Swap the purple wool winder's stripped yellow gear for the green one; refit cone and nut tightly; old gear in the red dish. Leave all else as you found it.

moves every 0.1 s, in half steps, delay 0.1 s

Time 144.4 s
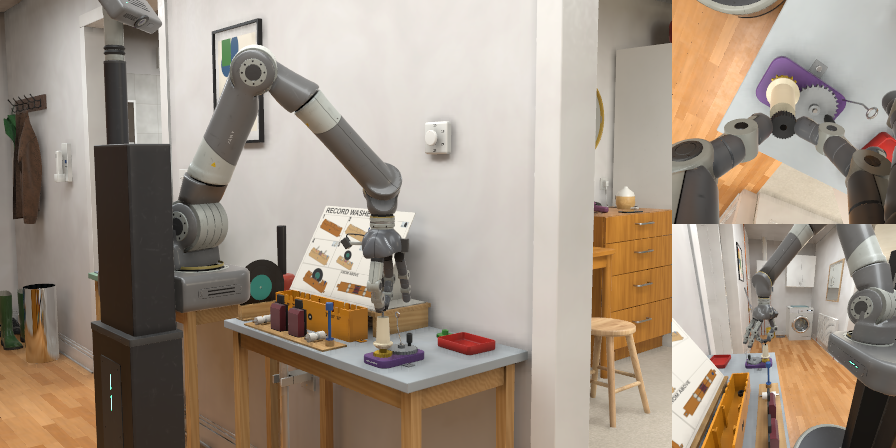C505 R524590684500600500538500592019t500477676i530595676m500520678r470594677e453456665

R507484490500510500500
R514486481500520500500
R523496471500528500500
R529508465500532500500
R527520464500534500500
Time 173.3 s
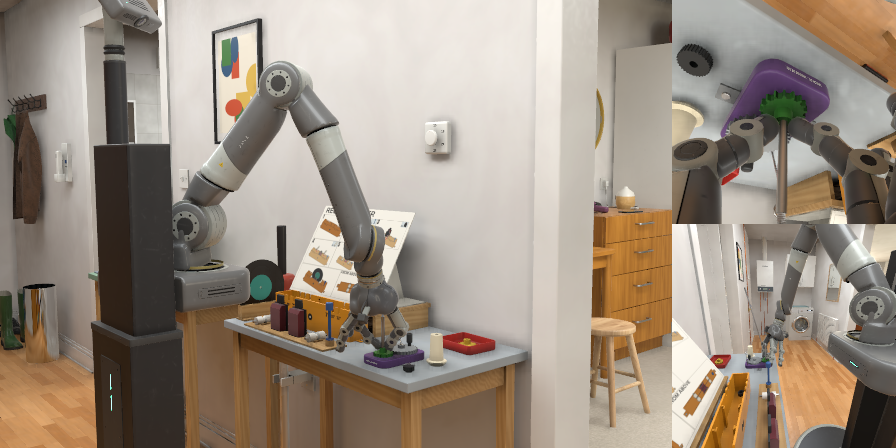C505 R524615683516591539408499540008t500483674i530597675m500514676r470597675e470464670

R500470500t500485501i500514492m500516501r500514493
R499446502t500485501i500519489m500515501r500517491
R499426502t500488501i500523486r500520487
R500422500t500494501i500516489m500505501r500513490
R500428500i500510492r500512491
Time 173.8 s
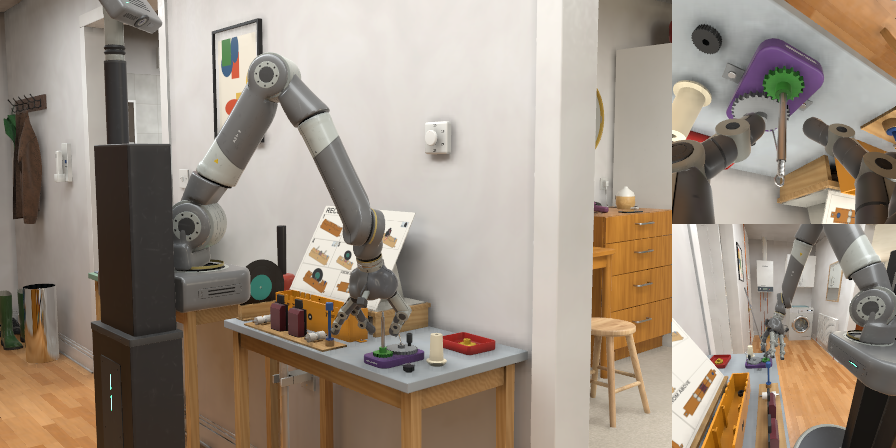C505 R524603683517591539408500540037t500469675i530613666m500529677r470612667e461458675

R502444499498494499500i500505495r500508493
R506458500495488496500i500503497r500505496
R515472500491478495500e485494500
R523482500488470492500r500502499
R530486498488470492500
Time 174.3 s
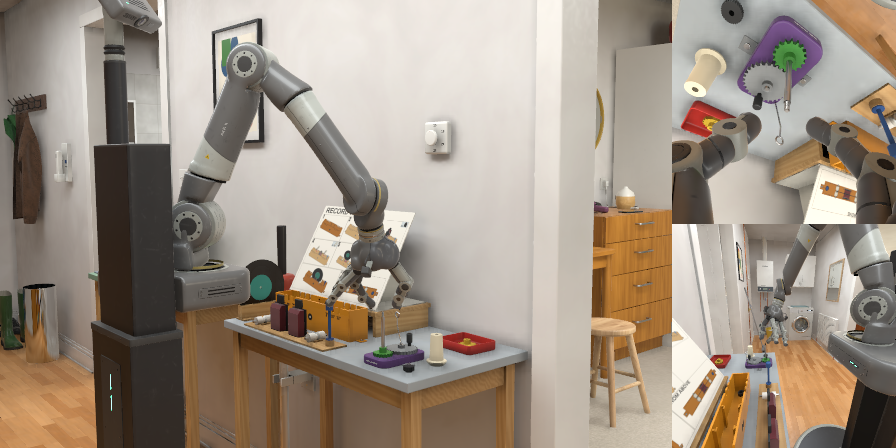C505 R525589683515592536405504531041t500467676i530624657m500531678r470624657e451453678

R530490498488468492500
R530494498488468492500
R530498498487468494500r500501499
R532498499487468494500
R532500499487468494500
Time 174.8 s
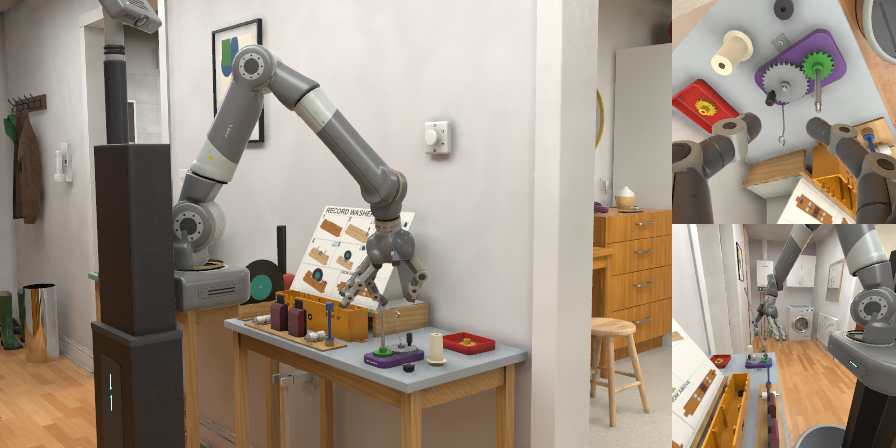C505 R533587682511595529401512499041t500467676i530624657m500531678r470623658e454454679

R530502498487468494500
R530504498487468494500
R530506498487468494500
R530506496489468495500
R530506496488466497500
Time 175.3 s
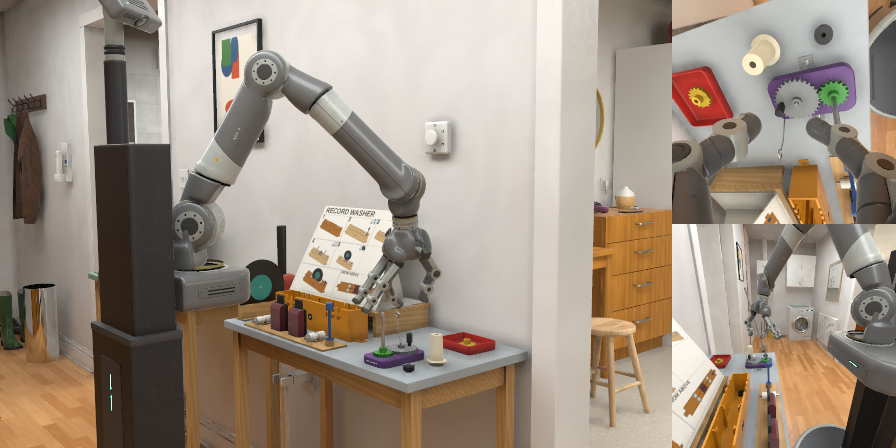C505 R542588681508597521407515466041t500467676i530624657m500531678r470623658e460457680

R530508498488466497500
R527512500490468499500
R525514499490468499500
R525518499490466499500
R523518499490466499500
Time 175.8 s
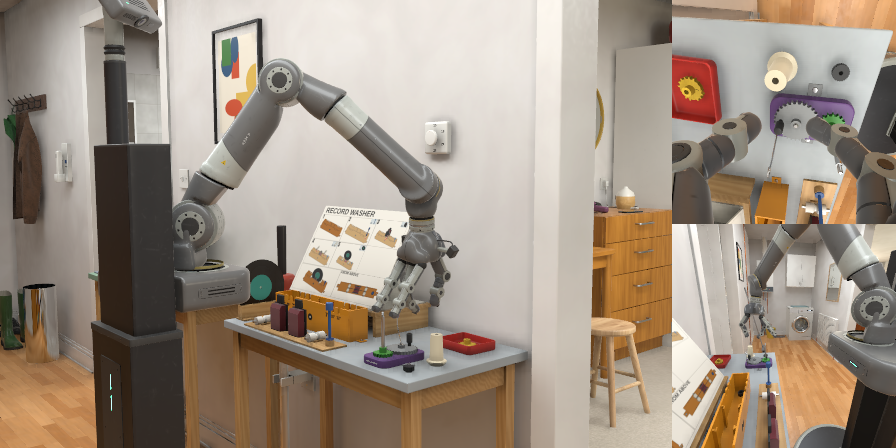C505 R550590680505599513424512436041t500467676i530624657m500531678r470623658e468462681

R521520498490466499500e524518497
R519524499490466499500
R515526498490466499500
R510528501491468502500
R506524502493474502500
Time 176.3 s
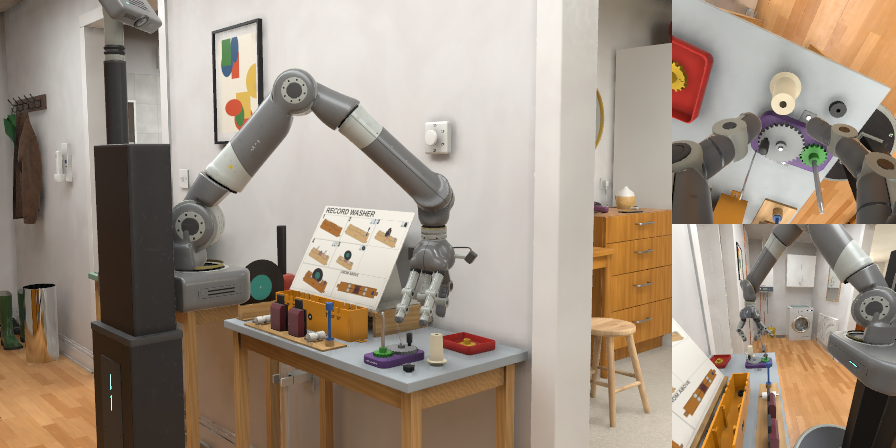C505 R555597679502600504450504414041t500467676i530624657m500531678r470623658e476467682

R502518501494480500500
R500510500496488501500
hold
hold
R500498500
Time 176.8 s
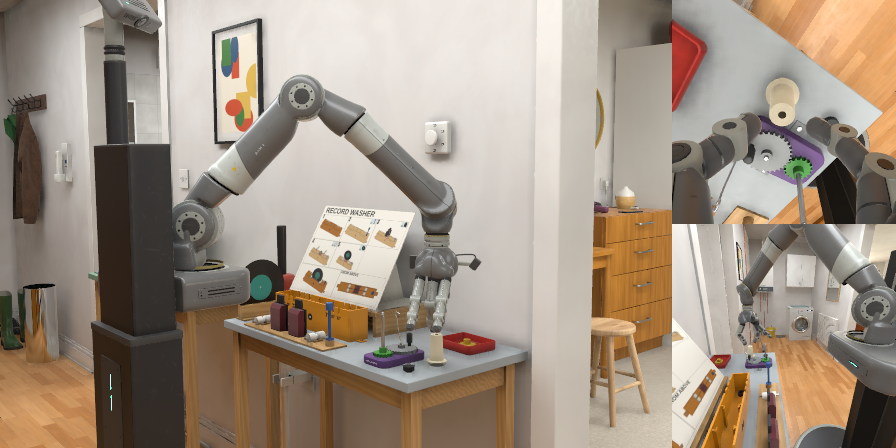C505 R556601679500600500464500407041t500467676i530624657m500531678r470623658e479470683

hold
hold
R499512502
R499522504
R501528502
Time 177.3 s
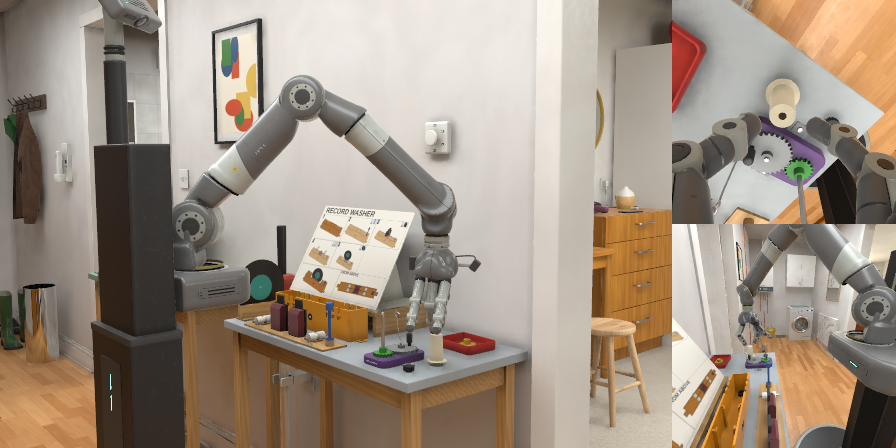C505 R556603680500600500464500407041t500467676i530624657m500531678r470623658e479471683

R502530501
R500528500
R500522500501500498500
R498512499
hold
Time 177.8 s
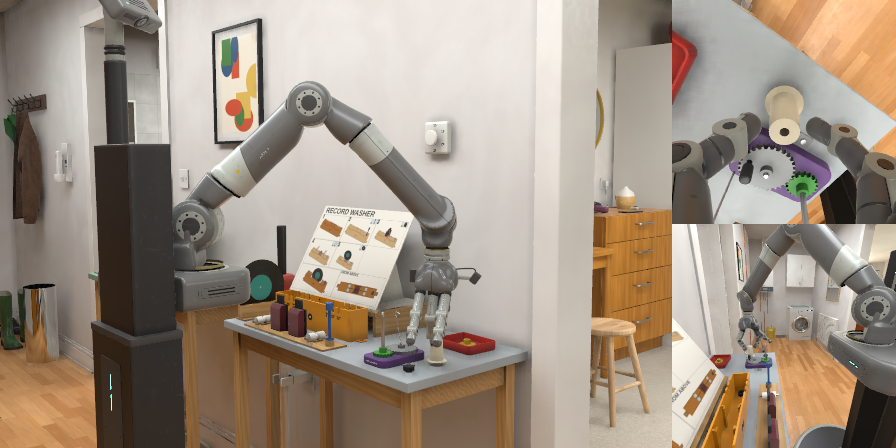C505 R556610680500600500464500407041t500467676i530624657m500531678r470623658e483474683

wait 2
Rt500504500m500496500
Rt500505500m500495500
Rt500505500m500495500
Rt500505500m500495500
Rt500505500m500495500
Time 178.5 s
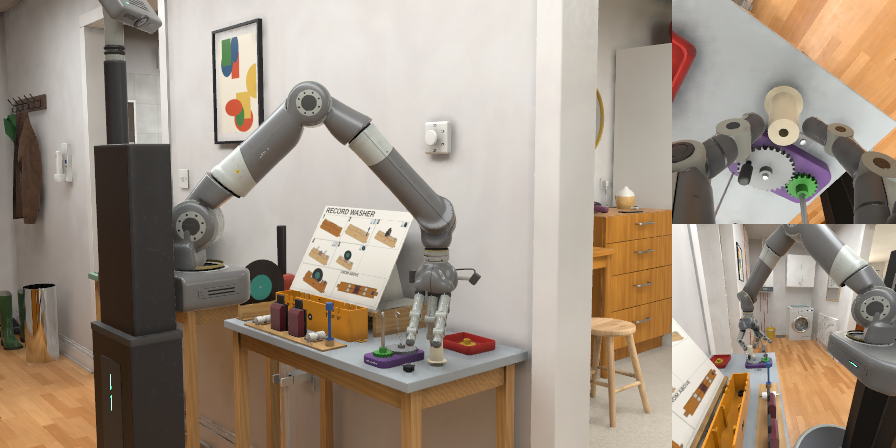C505 R556610680500600500464500407033t500471676i530624657m500527678r470623658e483474683

Rt500505500m500495500
Rt500501500m500499500
Rt500503499i500498502m500493498r500500499
Rt500507497i500493506m500488495r500496503
Rt500509496i500493506m500485494r500493506
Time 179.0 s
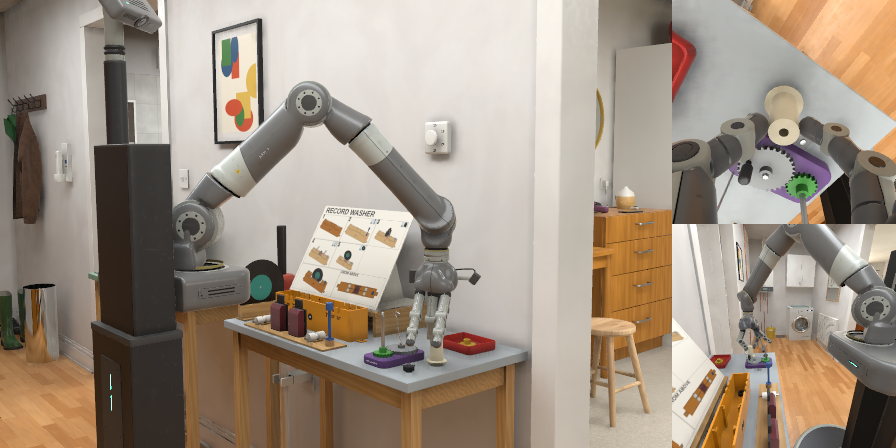C505 R556610680500600500464500407026t500474676i530624658m500523678r470622660e483474683

R500498500t500509497i500492506m500486495r500493506
R500488500t500510497i500492506m500486495r500494504
R500474500500498500500i500492506r500495504
R499462502500486500500i500492505r500495503
R498452501500474500500i500492505r500494504
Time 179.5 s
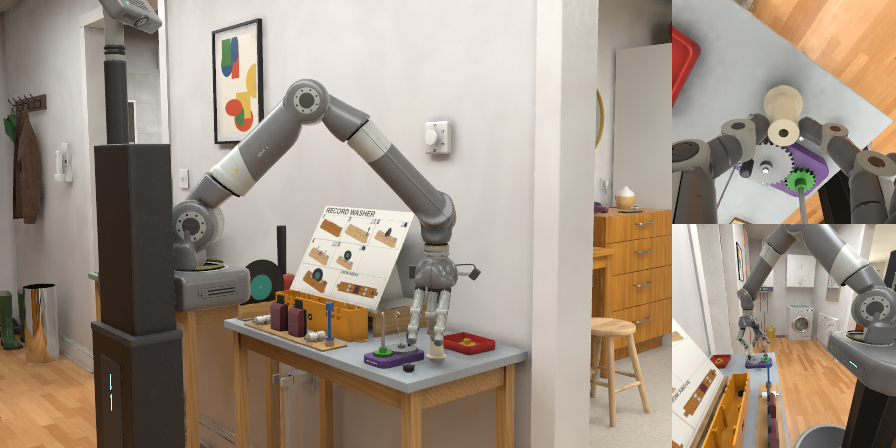C505 R556606680500600500466500406024t500475675i530612667m500522677r470610668e481473683

R496450501500468500500i500492505r500495503
R492450500499466502500i500492505r500495503
R487452500499466502500i500492504e472478483
R485452502500468500500
R481454501502468501500i500496502r500498501
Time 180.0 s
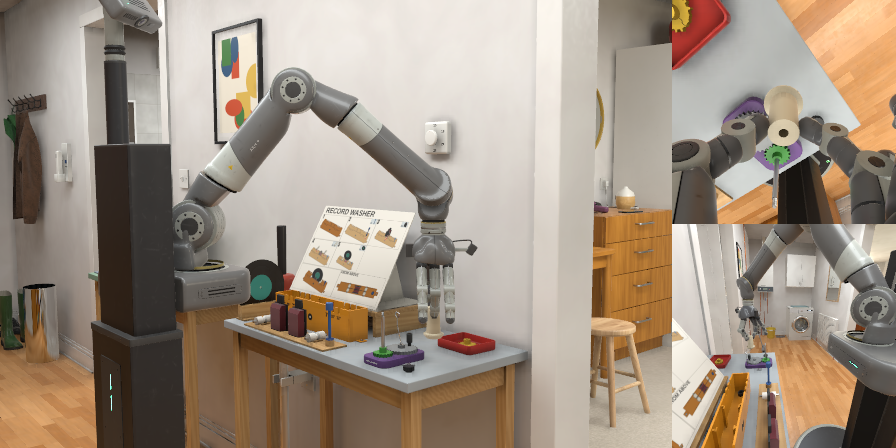C505 R554592680500600500497500400024t500475675i530599674m500522677r470604673e474466680

R478454504502466501500i500496501r500498501
R472458502499466502500
R468460503499466502500i500498501r500498501
R465464504500468500500
R462470503500468500500
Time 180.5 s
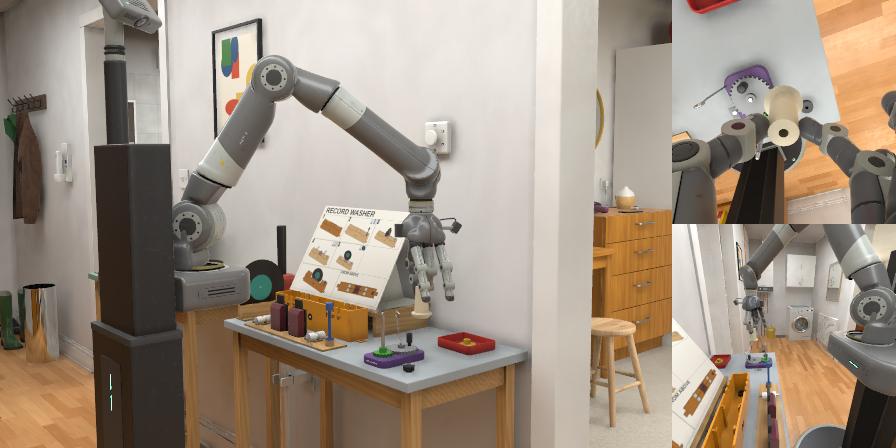C505 R546580681501600500529500404024t500475675i530595676m500522677r470601674e463459679

R457474504499466502500
R455478505499466502500r500498501
R455482505499468502500
R453486505499468502500
R453492505501466502500
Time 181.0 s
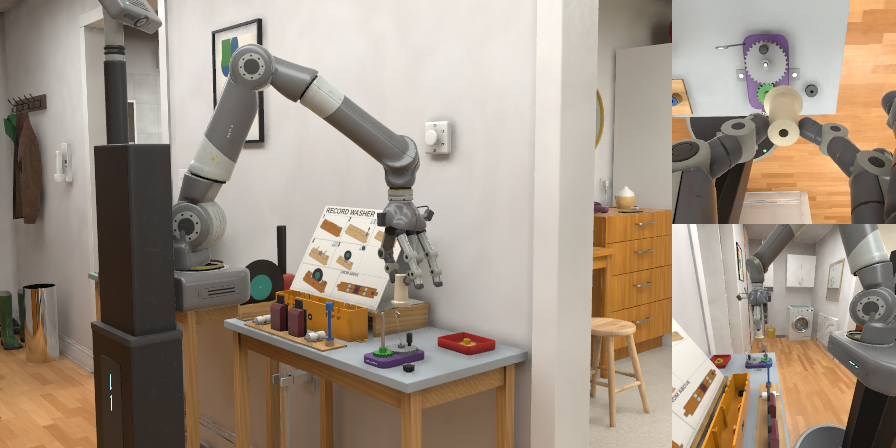C505 R534574682501600500558499419024t500475675i530595676m500522677r470599675e451453679

R453498505501468502500
R466506503500478500500
R480510503500486500500
R491514502
R498512499499498502500
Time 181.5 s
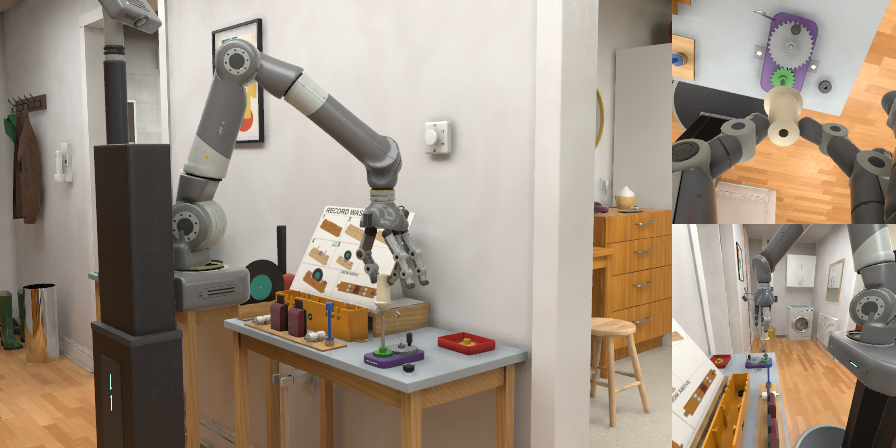C505 R525575683500600500575500434024t500475675i530595676m500522677r470599675e443450680

R500508500
hold
hold
hold
R500504500
R500510500
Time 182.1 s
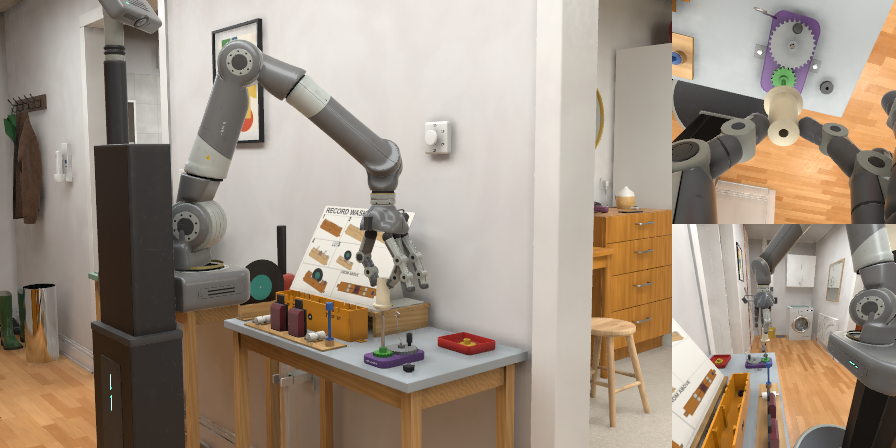C505 R525577683500600500575500434024t500475675i530595676m500522677r470599675e444450680

R500514500
R500514500501500498500
R500512500
R498512499
R500510500
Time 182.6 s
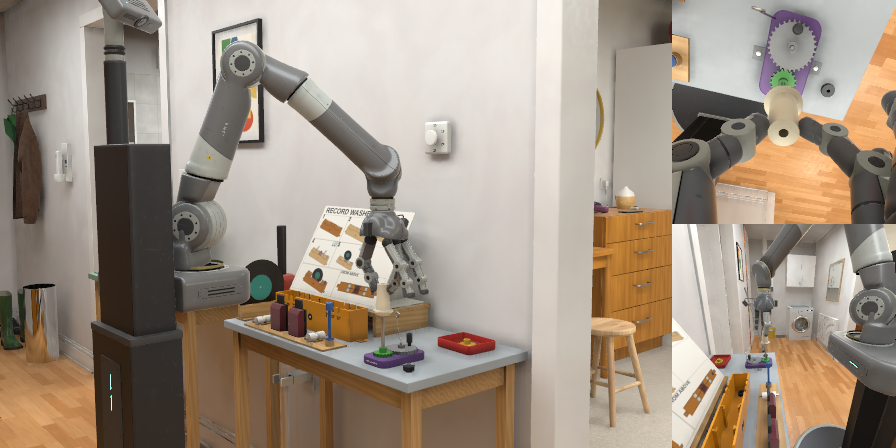C505 R525580683500600500575500434024t500475675i530595676m500522677r470599675e446451679

R500508500
R500504500
hold
R500504500
hold
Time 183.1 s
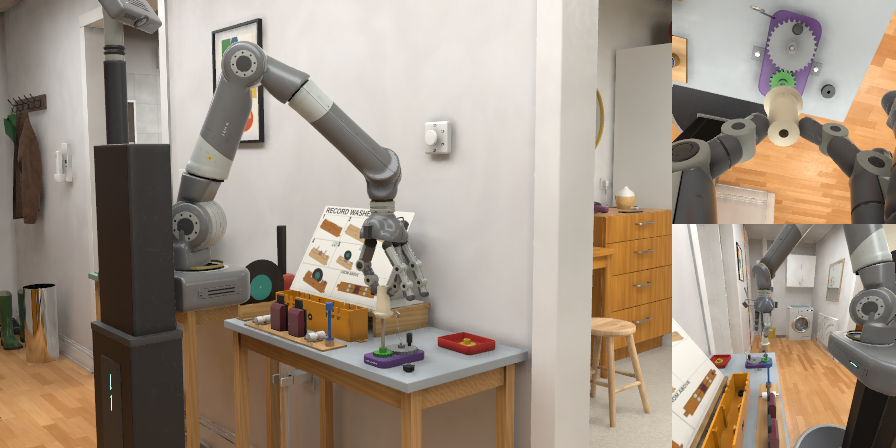C505 R525581683501600500575500434024t500475675i530595676m500522677r470599675e447451679

hold
R500500500
R498496501
hold
R500500500
R500504500
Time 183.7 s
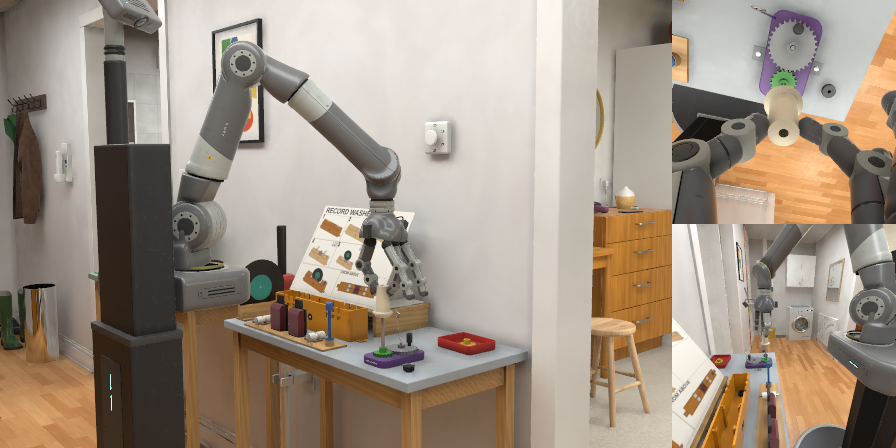C505 R524581683500600500575500434024t500475675i530595676m500522677r470599675e446451679

R500506500
hold
R500500500
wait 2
R500508500
R500516500
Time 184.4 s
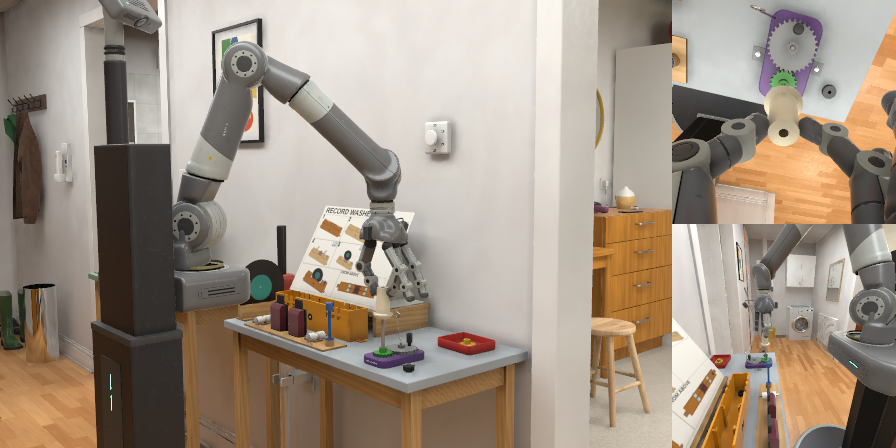C505 R525582683501600500575500434024t500475675i530595676m500522677r470599675e447451679

R500522500498500499500
R500528500
R499536502
R500542500
R501544498501500498500e529512488
